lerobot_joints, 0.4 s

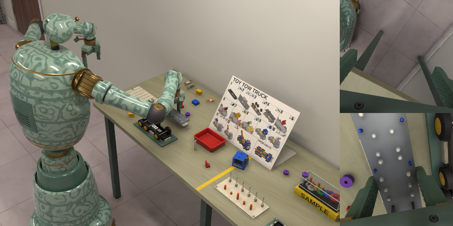R joints 56 61 -49 100 108 -115 -11, 483 -384 74, 1 -1 -100, -98 18 -1, 55. L joints 98 52 -90 109 123 -108 13, 479 244 151, 0 0 -100, 98 19 0, 110. Torso joints 275. Base. Camera -928 -1592 1410, 61 54 -58, 66 -75 0
{"right_j1.pos": 56.4, "right_j2.pos": 61.3, "right_j3.pos": -49.0, "right_j4.pos": 100.1, "right_j5.pos": 108.4, "right_j6.pos": -115.4, "right_j7.pos": -10.6, "right_grip.pos": 50, "left_j1.pos": 97.9, "left_j2.pos": 51.8, "left_j3.pos": -89.7, "left_j4.pos": 108.9, "left_j5.pos": 123.0, "left_j6.pos": -108.4, "left_j7.pos": 12.8, "left_grip.pos": 100, "t1.pos": 275.2, "forward.pos": 0.0, "left.pos": 0.0, "turn_left.pos": 0.0}

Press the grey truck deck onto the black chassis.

{"right_j1.pos": 49.7, "right_j2.pos": 72.6, "right_j3.pos": -48.5, "right_j4.pos": 116.8, "right_j5.pos": 109.2, "right_j6.pos": -108.3, "right_j7.pos": -5.8, "right_grip.pos": 41, "left_j1.pos": 97.9, "left_j2.pos": 51.8, "left_j3.pos": -89.7, "left_j4.pos": 108.9, "left_j5.pos": 123.0, "left_j6.pos": -108.4, "left_j7.pos": 12.8, "left_grip.pos": 100, "t1.pos": 275.1, "forward.pos": -0.1, "left.pos": 0.2, "turn_left.pos": 0.0}
